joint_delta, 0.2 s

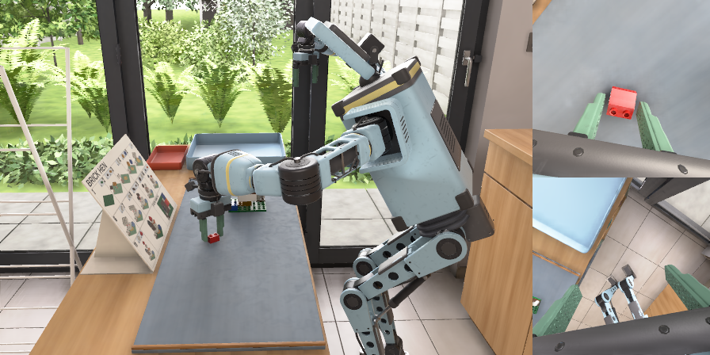R joints 153 55 -87 99 -67 115 -109, 459 -320 1110, 0 0 -100, -38 -93 0, 110. L joints 102 76 -78 97 84 -83 -8, 477 482 790, 0 0 -100, -49 -87 0, 43. Torso joints 337. Base. Camera -136 1547 1446, 36 -86 -36, -92 -38 0

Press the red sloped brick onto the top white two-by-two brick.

R500500500500500500500500 L505500485499499512501500 B500500500
